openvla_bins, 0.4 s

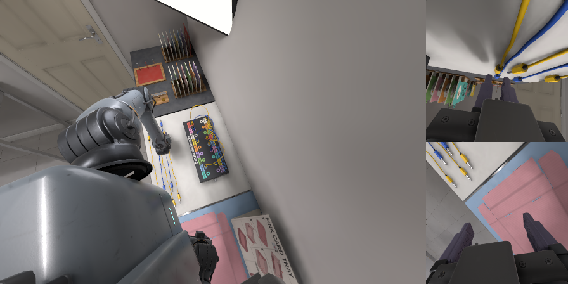R -85 434 651, -27 31 91, 95 26 20, 94. L -357 -54 1048, -25 -47 85, -95 29 -12, 20. Head 64 68. Camera 994, 0 -37 -93

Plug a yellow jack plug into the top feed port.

128 128 128 128 128 128 255 124 124 147 128 128 128 53 128 128
